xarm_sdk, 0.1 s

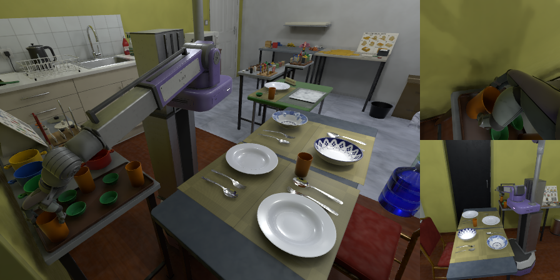R -68 -744 82, 0 0 -100, -85 -53 0, 51, tips 15 13 122, 24 79 123, 6 79 123, -8 31 77, -17 31 68. Base. Camera 564 -867 609, -41 74 -53, 89 46 -3
arm.set_servo_cartesian([-68.5, -744.1, 82.3, 180.0, -0.1, -58.1])
arm.set_gripper_position(465)
arm.move_thumb(15.5, 13.0, 122.1)
arm.move_index(23.9, 78.6, 123.1)
arm.move_middle(5.9, 79.2, 122.9)
arm.move_ring(-8.3, 30.7, 76.8)
arm.move_little(-17.5, 31.4, 68.5)
base.move(0.0, 0.0, 0.0)

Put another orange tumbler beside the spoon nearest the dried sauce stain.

arm.set_servo_cartesian([-68.4, -743.8, 84.7, 180.0, -0.1, -58.1])
arm.set_gripper_position(322)
arm.move_thumb(16.3, 30.7, 118.7)
arm.move_index(22.8, 68.5, 122.1)
arm.move_middle(5.9, 68.2, 120.9)
arm.move_ring(-8.3, 29.8, 72.9)
arm.move_little(-15.5, 30.4, 64.5)
base.move(0.0, -0.1, 0.0)
